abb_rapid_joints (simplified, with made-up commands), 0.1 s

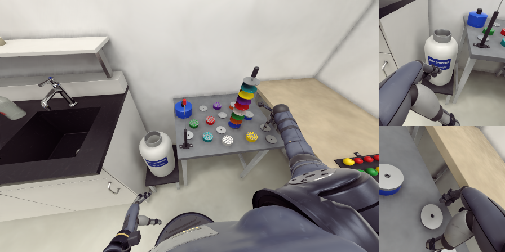R joints 14 46 14 60 16 -60 43, 464 -723 504, 2 1 -100, 40 -92 0, 80, tips 15 -1 124, 24 94 126, 7 94 125, -10 41 66, -21 39 59. L joints -44 25 -21 134 -1 -33 59, 262 80 510, 11 -63 -77, -98 -18 0, 96, tips 15 12 123, 21 -106 124, 4 -106 125, -13 -107 122, -28 -104 102. Torso joints 726. Base. Head -21 49. Camera 123 -28 1134, 61 -24 -75, -36 -93 0
T_ROB_R: MoveAbsJ [14.1,46.3,13.6,59.5,15.6,-60.5,42.6], v10, fine, tool0;
T_ROB_R: g_MoveTo 80.3;
T_ROB_R: Set_thumb [15.4,-1.0,124.4];
T_ROB_R: Set_index [24.2,94.2,125.9];
T_ROB_R: Set_middle [6.7,94.3,125.1];
T_ROB_R: Set_ring [-10.0,40.7,65.6];
T_ROB_R: Set_little [-21.4,38.7,59.4];
T_ROB_L: MoveAbsJ [-43.8,25.5,-21.3,134.4,-1.5,-33.0,58.7], v10, fine, tool0;
T_ROB_L: g_MoveTo 96.0;
T_ROB_L: Set_thumb [15.0,12.0,123.1];
T_ROB_L: Set_index [21.1,-105.7,124.2];
T_ROB_L: Set_middle [4.0,-106.2,125.3];
T_ROB_L: Set_ring [-12.5,-106.9,121.5];
T_ROB_L: Set_little [-28.2,-104.4,102.2];
Set_torso [725.9];
Set_base [0.0,0.0,0.0];
Set_head [-21.1,48.9];

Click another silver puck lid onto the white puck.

T_ROB_R: MoveAbsJ [19.3,46.6,11.3,52.9,12.8,-58.3,42.9], v300, fine, tool0;
T_ROB_R: g_MoveTo 79.9;
T_ROB_R: Set_thumb [15.4,-1.2,124.2];
T_ROB_R: Set_index [24.2,94.0,125.9];
T_ROB_R: Set_middle [6.7,94.1,125.1];
T_ROB_R: Set_ring [-10.0,40.7,65.3];
T_ROB_R: Set_little [-20.8,38.8,58.9];
T_ROB_L: MoveAbsJ [-43.9,25.5,-21.3,134.5,-1.4,-33.0,58.7], v10, fine, tool0;
Set_base [-0.1,0.0,0.0];
